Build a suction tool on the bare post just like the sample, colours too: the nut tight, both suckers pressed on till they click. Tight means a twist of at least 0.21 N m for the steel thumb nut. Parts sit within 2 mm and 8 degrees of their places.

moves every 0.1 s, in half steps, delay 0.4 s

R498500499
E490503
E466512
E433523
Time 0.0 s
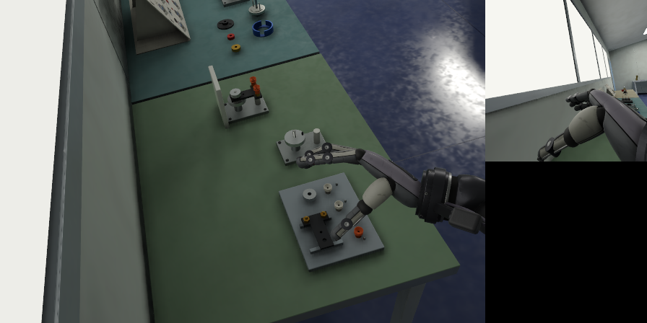C548 R510611335407532481469460586081t513490603i518589604m503590605r489590602e632611322

E401534
E381541
E378542
E392537
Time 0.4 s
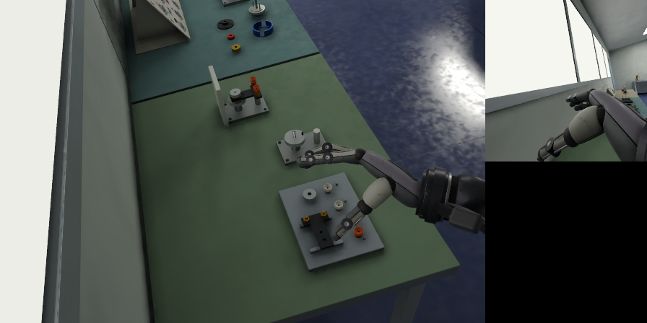C548 R510611335407532481469460586081t513490603i518589604m503590605r489590602e632612322

E422527
hold
hold
hold
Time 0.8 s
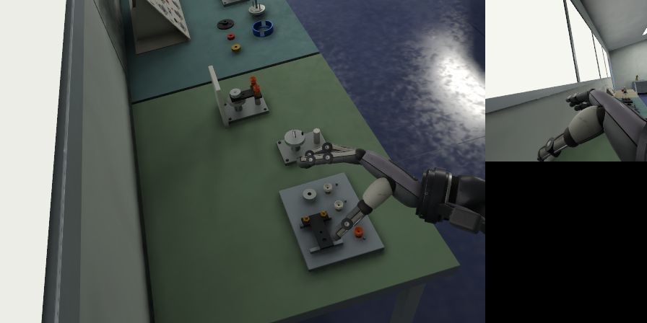C548 R510611335407532481469460586081t513490603i518589604m503590605r489590602e632612322

hold
hold
hold
hold
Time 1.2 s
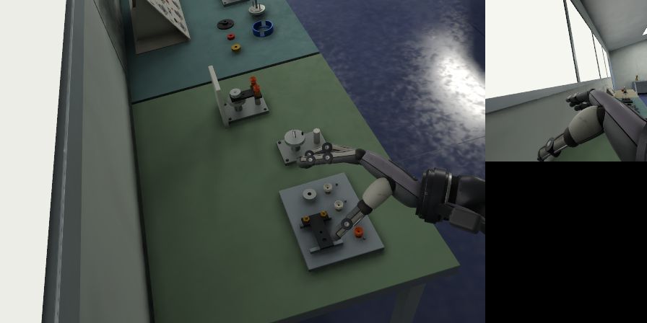C548 R510611335407532481469460586081t513490603i518589604m503590605r489590602e632611322

B500499502
B499494508
B498487518
B498479528
B498472538
B497466547
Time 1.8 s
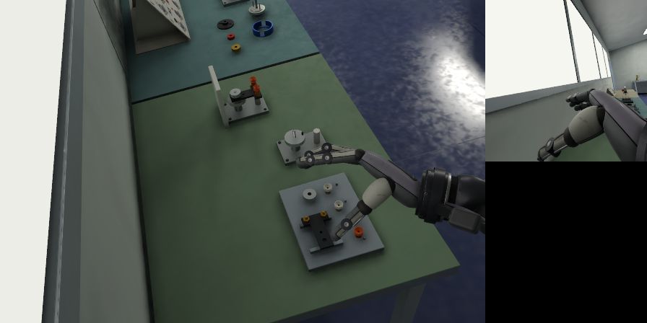C548 R509611335407532481468460586081t513490603i518589604m503590605r489590602e632612323

B497460555
R500498498 B497455562
B497450568
B497447573
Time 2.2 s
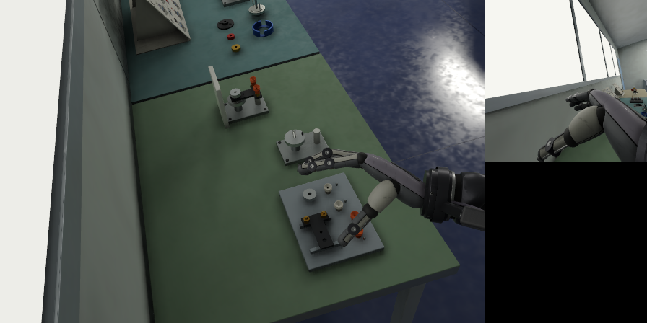C548 R511611332410532472460460583081t513490603i518589604m503590605r489590602e633612330

B497444577
B497442579
B497442580
B497442580
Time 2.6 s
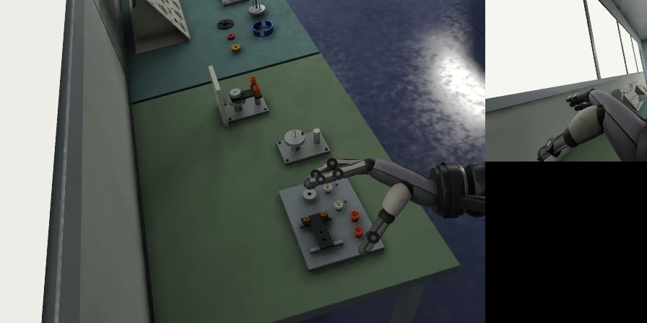C548 R515611327417532455445460574081t513490603i518589604m503590605r489590602e635611348

B496443578
B496446575
B497449571
B497453566
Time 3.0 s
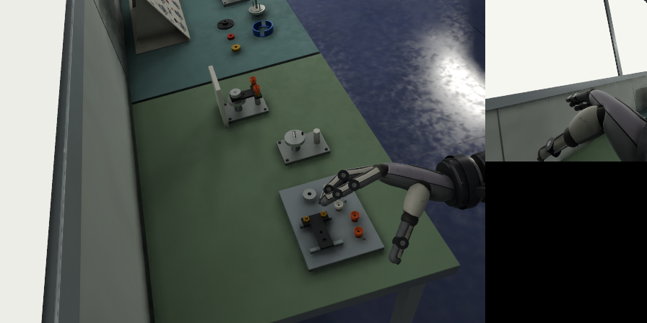C548 R521611322430532436429460558081t513490603i518589604m503590605r489590602e632611371

B497457559
B497463551
B498469542
B498476533
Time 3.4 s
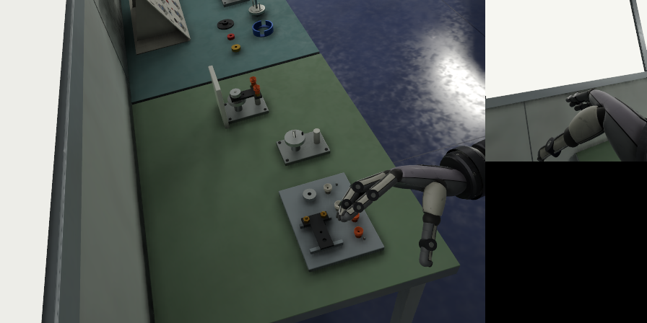C548 R527611319446532422418460541081t513490603i518589604m503590605r489590602e625611392

B498483524
B499490514
B500495505
B500492502
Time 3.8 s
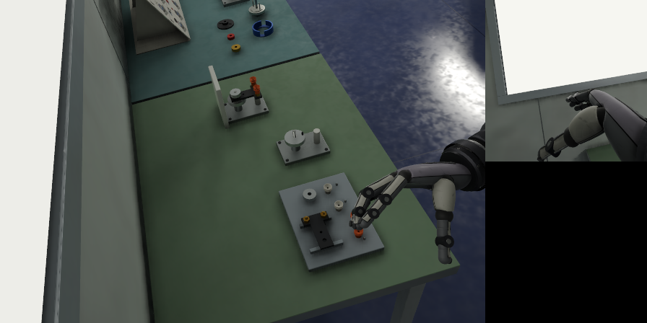C548 R531611318458532415413460529081t513490603i518589604m503590605r489590602e616611405

B500483504
B501472508
B502461511
B502452514
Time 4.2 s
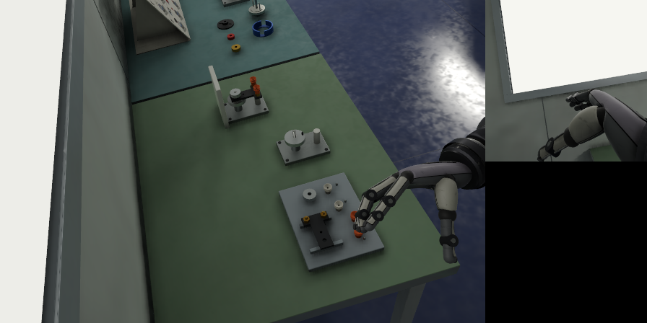C548 R532611318461532414412460525081t513490603i518589604m503590605r489590602e613611409

B503445516
B503440517
B503436518
B503434519
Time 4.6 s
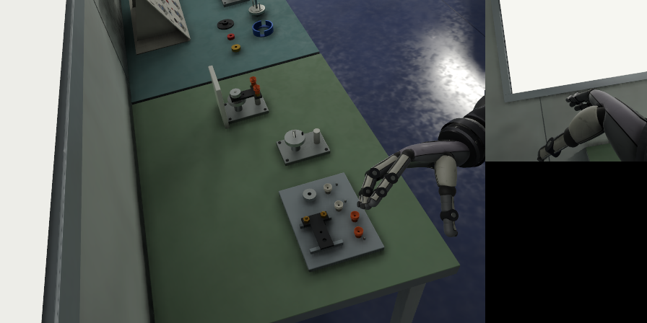C548 R535611328463532413411460523081t513490603i518589604m503590605r489590602e614611419

B504433519
B504434519
B503437518
B502442517
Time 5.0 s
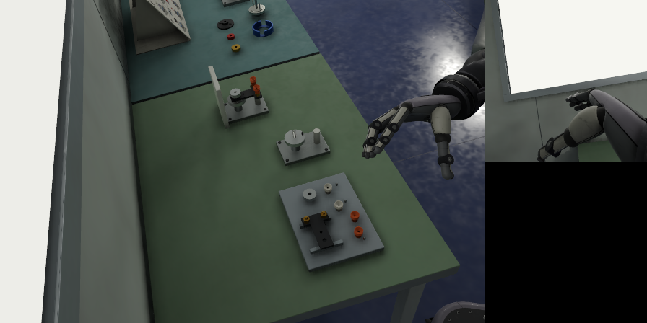C548 R540611349468532411410460518081t513490603i518589604m503590605r489590602e615611443

B502448515
B502455513
B502464510
B502474508
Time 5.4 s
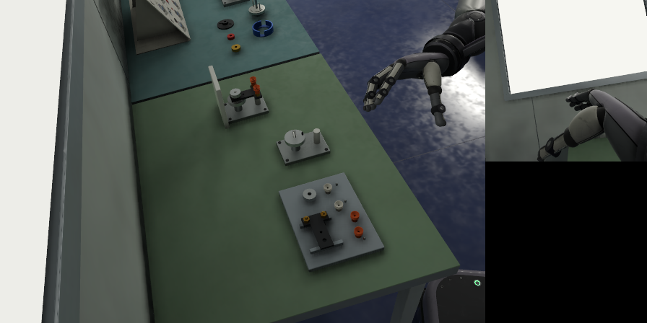C548 R545611372473532409409460513081t513490603i518589604m503590605r489590602e613611470

B501485505
hold
hold
hold
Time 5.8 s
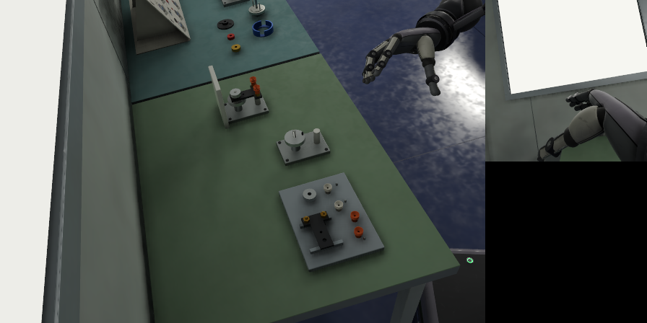C548 R547611386476532408409460510081t513490603i518589604m503590605r489590602e612611488

hold
hold
hold
hold
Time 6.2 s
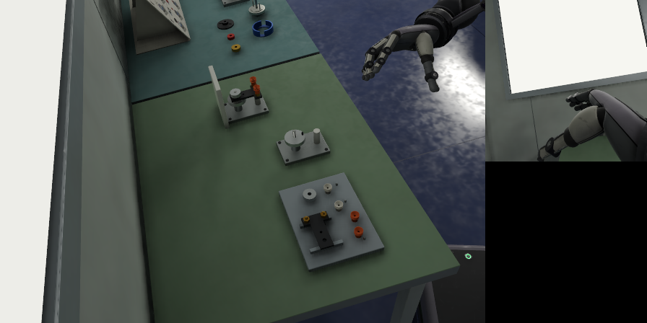C548 R547611387477532408409460509081t513490603i518589604m503590605r489590602e611611492

hold
hold
hold
E512499
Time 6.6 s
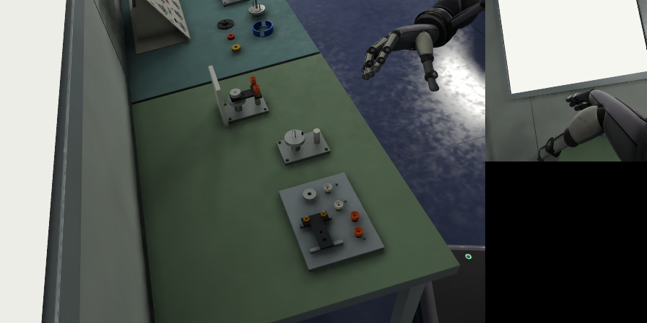C548 R547611387477532408409460509081t513490603i518589604m503590605r489590602e611611492

E538498
E572498
E602497
E618497
E617497
E598497
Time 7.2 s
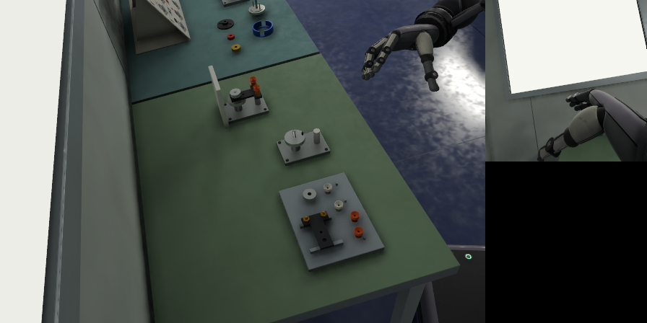C548 R547611387477532408409460509081t513490603i518589604m503590605r489590602e611611492

E565498
hold
hold
hold
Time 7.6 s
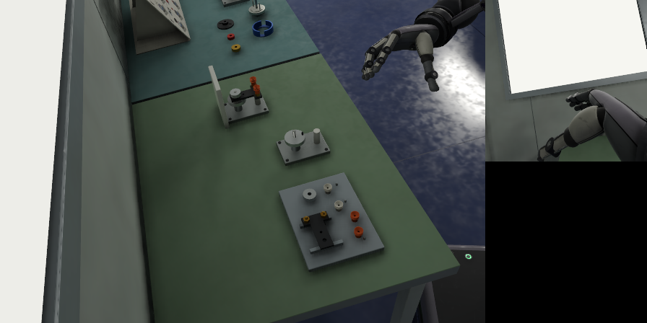C548 R547611387477532408409460509081t513490603i518589604m503590605r489590602e611611492

hold
hold
hold
hold
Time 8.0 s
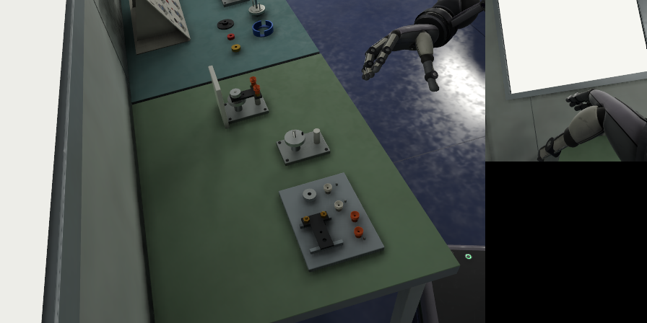C548 R547611387477532408409460509081t513490603i518589604m503590605r489590602e611611492

Rm500497500
Ri498500500m500480498r500487501
Ri496500500m501457483r500463494
Ri496500500m502454463r502448471
Ri497500500m501471463r502460456
Rm501489478r502483464
Rm500498493r501496483
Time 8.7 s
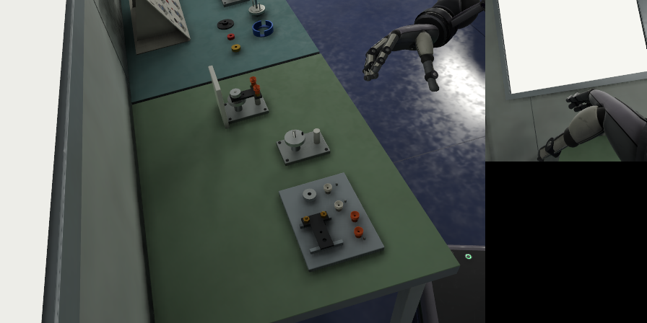C548 R547611387477532408409460509080t513490603i517589604m503576604r489582603e611611492

Rm500499495r500499494
Rr500500496
R496502496502500500500
R482512493508504498500
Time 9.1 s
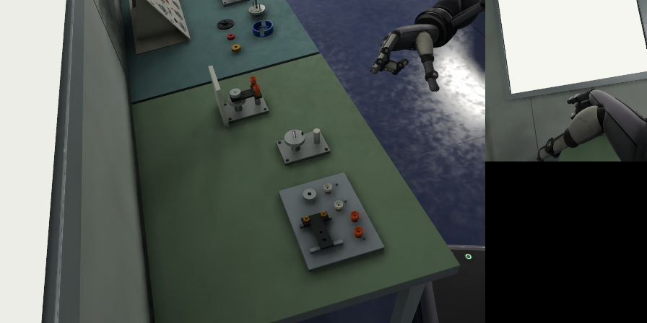C548 R547611387477532408409460509061t513489603i513589604m505537566r491534560e611611492

R459530490516506493500e475486479
R435552483528510491500e458478466
R413578480541514486500e441472449
R397604475553514483500e429466431
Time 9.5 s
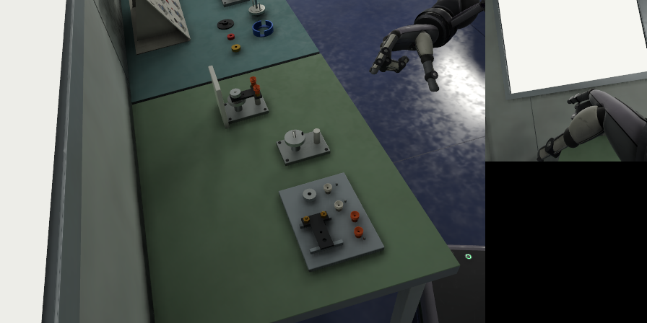C548 R547611387477532408409460509061t513489603i513589604m505537562r491534556e611611492

R391626473565514481500e420466414
R394644471575510478500e415470396
R405656473581504476500e414476384
R419660474585498476500e418484374
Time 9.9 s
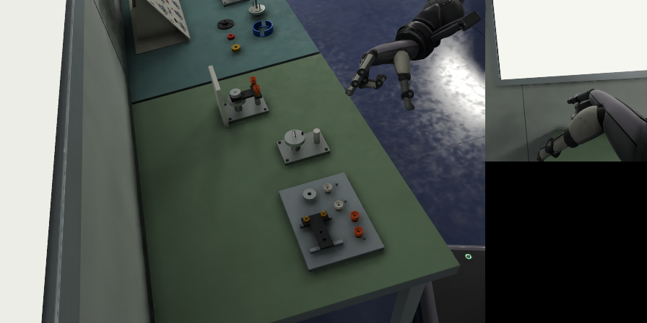C548 R536620385474548416407464508061t513489603i513589604m505537562r491534556e606608487

R437654473583492476500
R455642474579486476500
R471622473571482478500e448508378
R483600475559480481500e460512390
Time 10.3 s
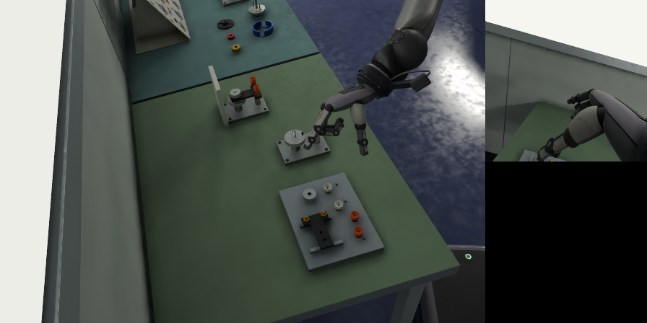C548 R519644382479580443403474500061t513489603i513589604m505537562r491534556e592603472

R493576476547482486500e473510407
R497554480533486488500e483510433
R501532486522490493500
hold
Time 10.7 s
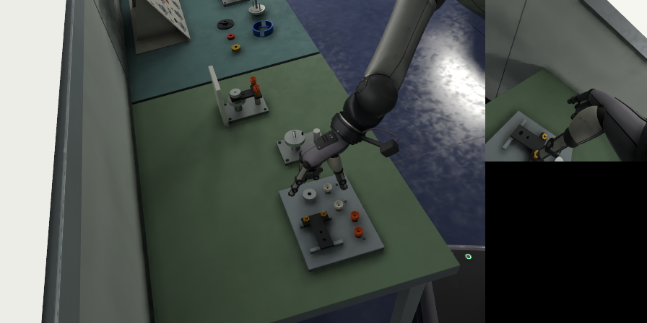C548 R512668379493598481402490485061t513489603i513589604m505537562r491534556e581603452

R502506496
hold
hold
hold
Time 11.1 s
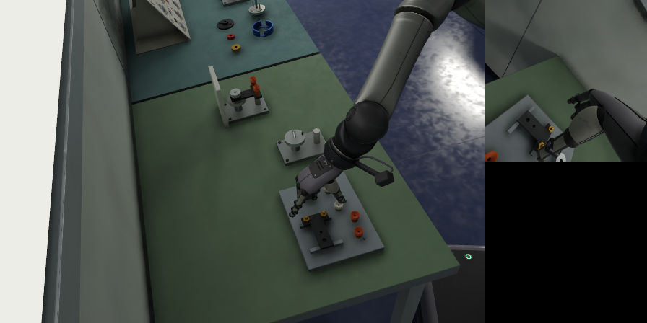C548 R511676377500600499403500476061t513489603i513589604m505537562r491534556e577605439

hold
hold
hold
R504498498
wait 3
R502510500t500502500i500499500
R502522500t500510501i500491501
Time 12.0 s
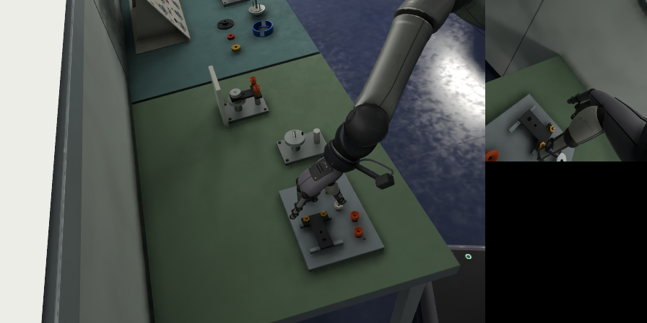C548 R511677377500600500403500476061t513489603i513589604m505537562r491534556e577605438

R504538502t500514501i500486501
R504546500t500515501i500485501
R504550502t500513500i500487500
R504552502t500504500i500495500
R504554502t501517498i501483498m500500498r500500498
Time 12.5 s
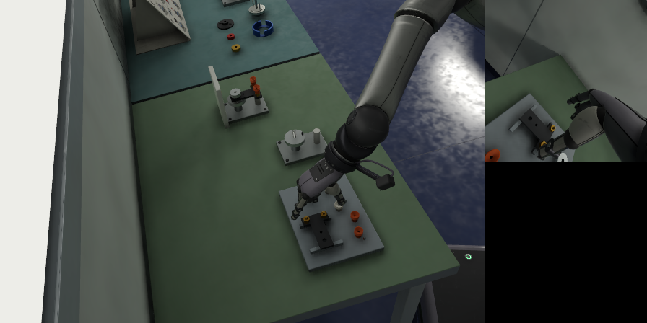C548 R512678377500600500403500476056t513493604i513585605m505537562r491534556e577605438

R504552502t500501500i500498500m501500500r501500500
R504544500t500516498i501484498m500500499r500500499
R504536500500502502500t499497501i499505501m500500501r500500501
R504522500m500500501
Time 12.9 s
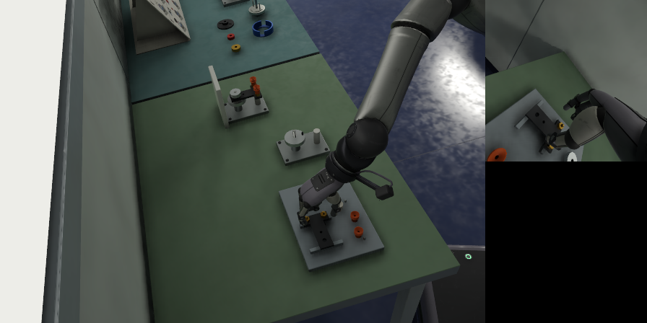C548 R512686377500600500403500476032t513509605i513569605m505537562r491534556e575608437

R502512500
Rt500497500
hold
hold
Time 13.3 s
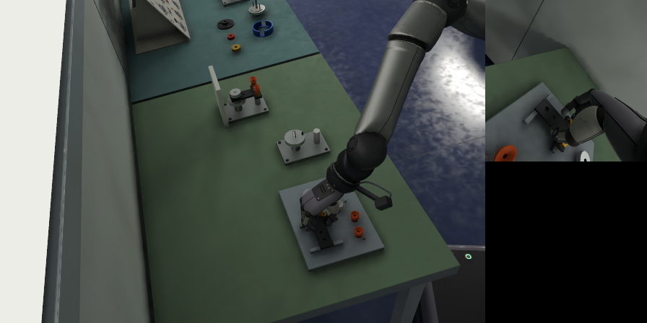C548 R513694378500600500403500476015t513519604i513557605m505536561r492534555e574611435

hold
Rt500506500i500494500
hold
Rt500506500i500494500
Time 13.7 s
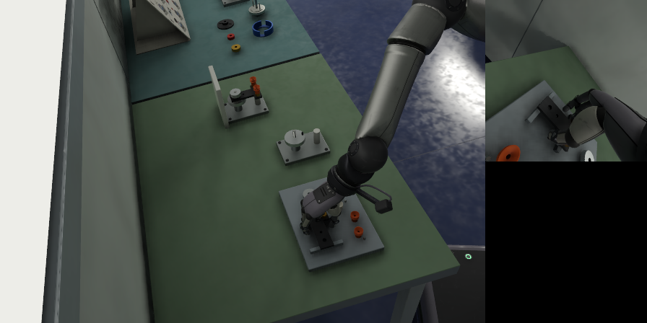C548 R513695378499600500403500476026t512513605i513566606m505536562r492534555e573611435

Rt500506500i500494500
Rt500505500i500494500
Rt500505500
Rt501512497i502487496m500500499r500500499
Rt502524491i504475490m500500497r500500497
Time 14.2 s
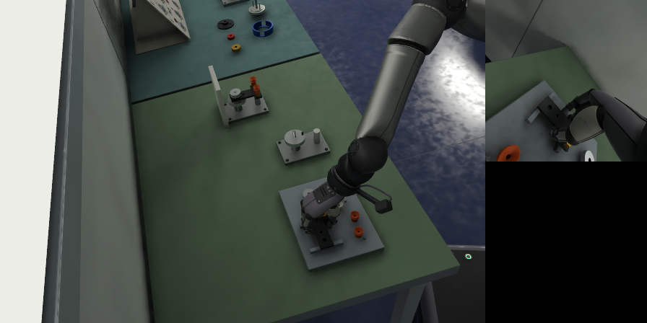C548 R513695378500600500403500476017t512519605i513560606m505536562r492534555e573611435

Rt504533485i506467484
Ri506469485m500500497
R502490500t504533485i506468484m500500497r500500498
R502474500r500500498
R502448504m500500497r500500498
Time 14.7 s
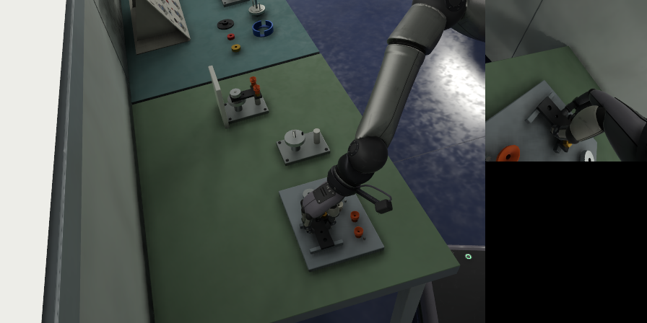C548 R513695378500600500403500477013t512521605i512556605m505537561r492534554e573611435

R502420510500502500500
R501412526500516500500m500500498r500500498
R503426552500536500500m500500498
R502450576500554500500e533454514
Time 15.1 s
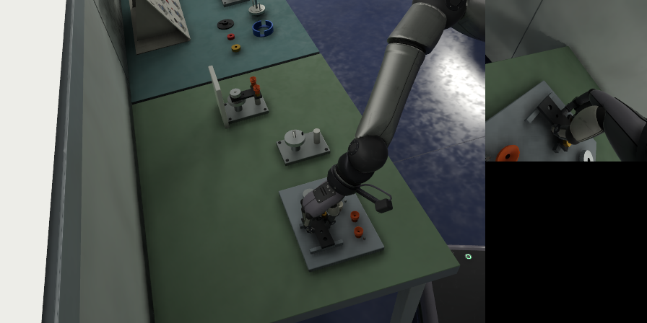C548 R513694378500600500403500477011t513522604i513556605m506537557r492534551e574611435

R501472592500566500500m500501498r500501498e529462511
R501484600500572500500e524470507
R501492600500574500500e518478505
R501494600500574500500e514484505
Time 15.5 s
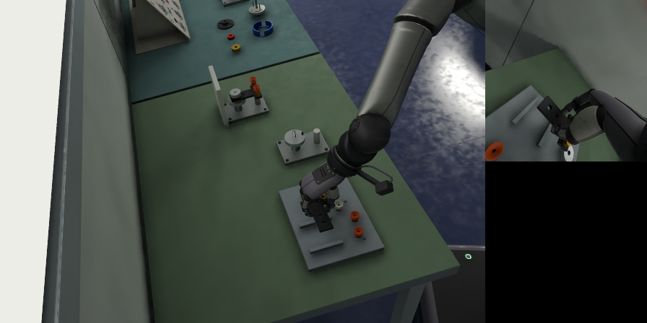C548 R513682381499600500401499484011t513522604i514556605m506537555r492534549e578605439

R501494600502574500500r500501499e510488505
R501496602502574500500e506494506
R501494602502574500500e502498506
R501496602500574500500e500502508
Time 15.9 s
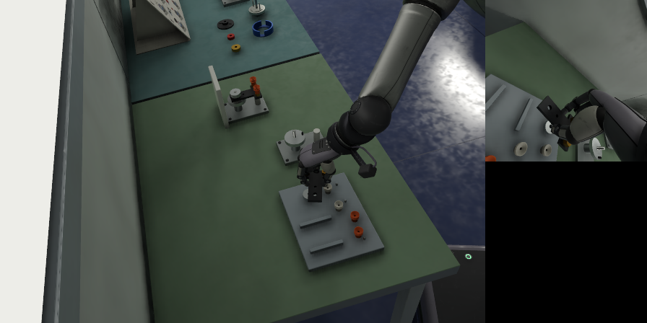C548 R513679397500600499402500521012t513522604i514556605m506538553r492535547e582599440

R501494600500574500500
R503496600500574500500
R501496600502574498500
R501500596502570498500
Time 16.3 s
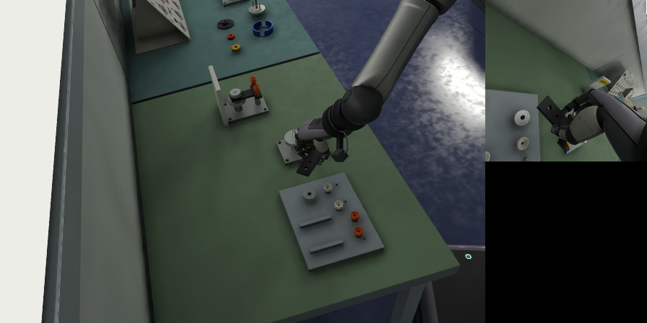C548 R512678413500600500419500559012t512522604i514556605m506538553r492536547e583598442

R502508586502560500500
R503516566502546500500
R502518542
R501516522
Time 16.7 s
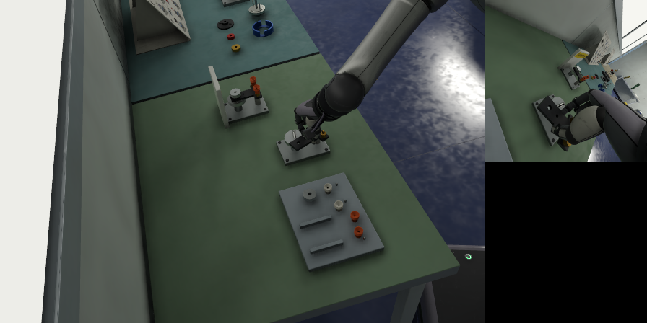C548 R512678430500600500450500586012t512522604i514556605m506538553r492536547e583599444

hold
hold
R502500500
hold
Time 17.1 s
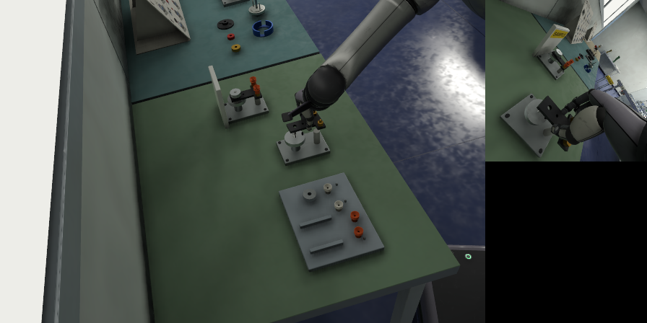C548 R512680441500600500476500597012t512522604i514556605m506538553r492536547e580602446

hold
hold
Rt505533485
hold
hold
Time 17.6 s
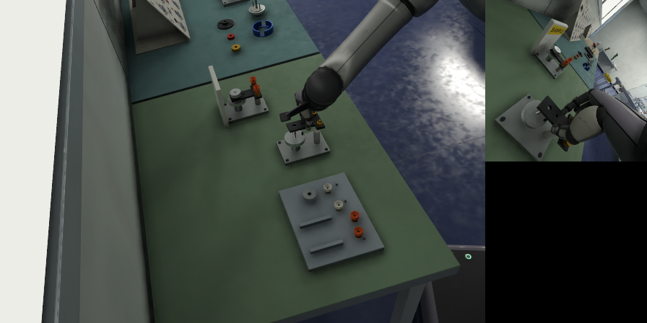C548 R512682443500600500478500597012t512522604i514556605m506538553r492536547e580603446

R500500496
R498500492504502496500
R498502490
R498502490504502496500
R500504494
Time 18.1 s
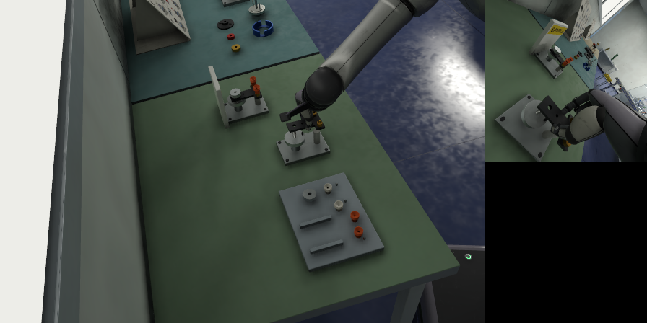C548 R512682443500600500478500597012t513522604i514556605m506538553r492536547e580603446

R504506500
R504508504
R504510502
R502510500
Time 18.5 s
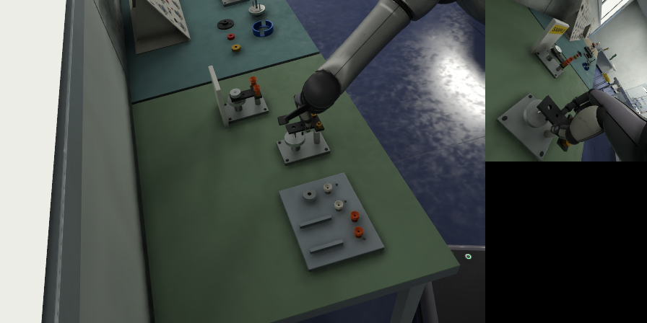C548 R512682442502600502478499598012t513522604i514556605m506538553r492536547e579604444

R502512498
R502512498
R502512498
R502510498
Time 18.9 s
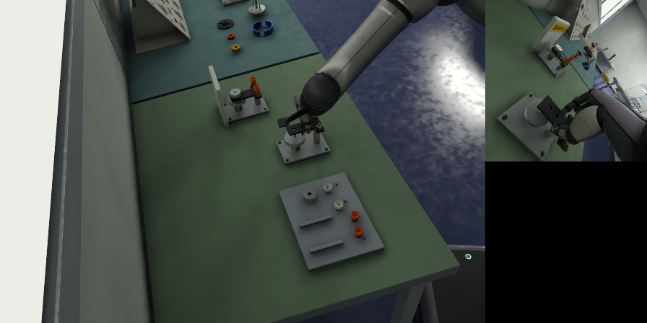C548 R512684442502600502479498598012t513522604i514556605m506538553r492536547e578605444

R502510498
R502510498
R502510498
R502510498
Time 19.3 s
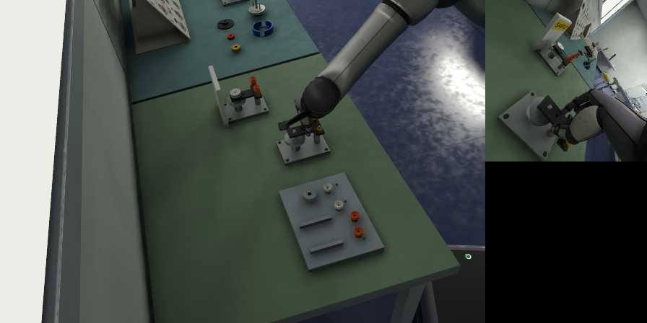C548 R512686442503600502479498598012t513522604i514556605m506538553r492536547e578606444

hold
hold
hold
Rt503526490i503475490
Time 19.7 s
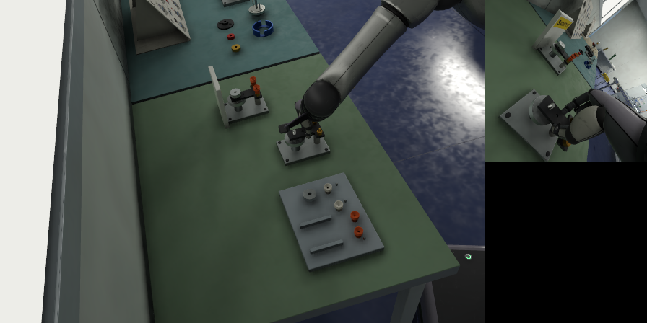C548 R512688442502600502479498598012t513522604i514556605m506538553r492536547e577607444

Rt501509498i501491498
Rt500499500i499501500
R500502498t500498500i497502500
Rt500497500i499502500
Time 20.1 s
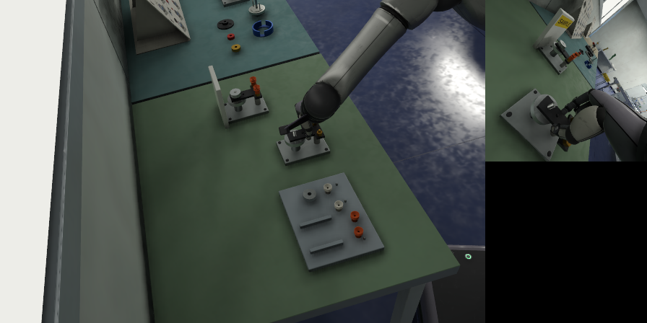C548 R512689442502600502479498598012t513522604i514556605m506538553r492536547e577607444

Rt500496500i499503500
Rt500489499i499510499m500499504r500499504
Rt500492500i499508500m500500505r500498505
Ri499504500m500500506r500498506
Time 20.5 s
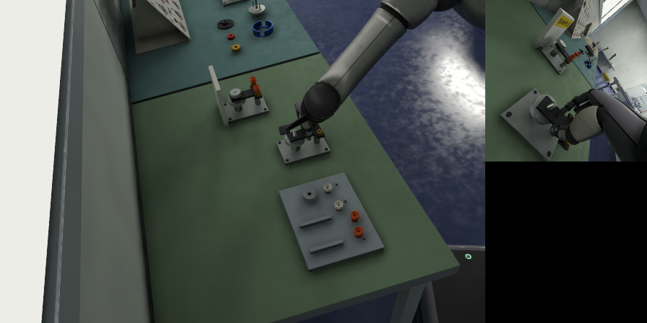C548 R512689442502600502479498598015t513521605i514559606m506538553r492536547e577607444

Rt499499500m500500505r500499505
R502496498m500499504
R502486498r500500502
R502474496m500500502
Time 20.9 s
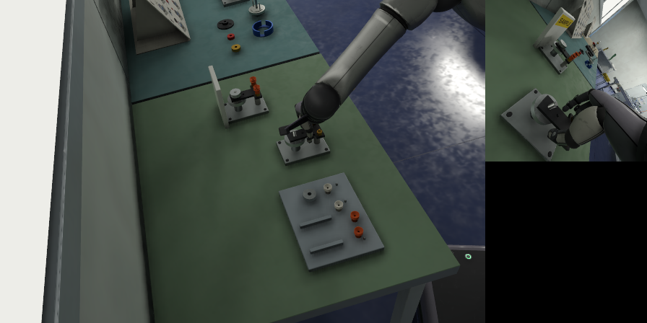C548 R512689442503600502479498598027t513512604i513567606m506537556r492535550e577607444

R502456490r500500501
R503442476
R505440444500498500500
R508450410500492500500e508478452
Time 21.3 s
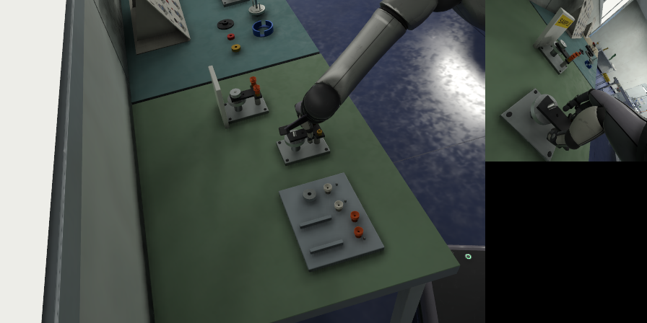C548 R512689442503600502479498598028t512511604i513567606m506536561r492534555e577607444

R504472386500476500500
R500492378498458500500
R496508382496444502500
R492516388496436502500
